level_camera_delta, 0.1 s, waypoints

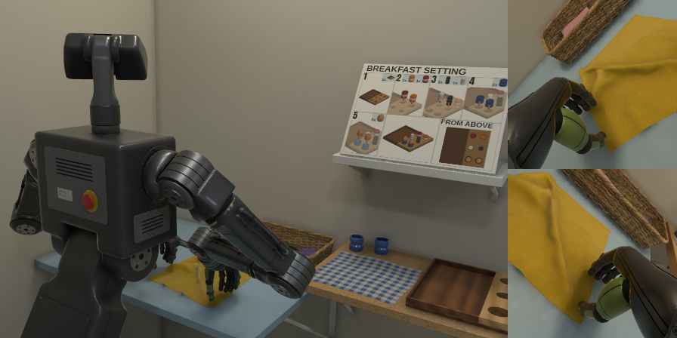R -91 679 1326, -1 100 2, 46 -1 89, 45, tips 15 16 125, 21 77 126, 4 77 125, -12 77 121, -28 79 109. L -278 659 1480, 0 100 -1, -67 -1 -74, 45, tips 15 -17 124, 21 -77 125, 4 -77 125, -13 -77 121, -28 -79 109. Base. Camera 707, 1 23 97, 100 -2 0

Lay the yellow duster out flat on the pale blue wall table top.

R501500501499501500501t500500500i500501500m500500500r500501500l500500500 L500520489500490501501t500501500i500499500m500499500r500500500l500500500 B500500500
